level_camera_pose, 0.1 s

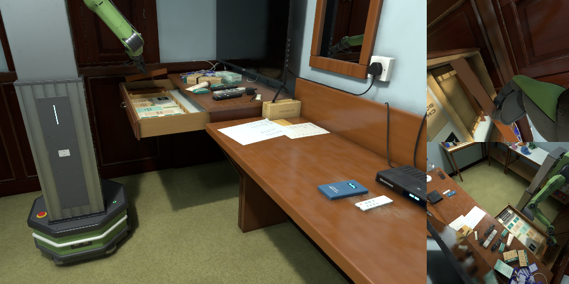R -449 368 2019, 48 81 33, -47 -8 88, 0, tips 15 38 124, 23 52 125, 6 52 124, -11 43 56. Base. Camera 1226, 0 39 92, 100 0 0
R388592755548581533453492588000t500500500i500500500m500500500r500500500 B500500500

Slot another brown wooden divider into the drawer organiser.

Rt501515495i499493497m499493496 B454500494
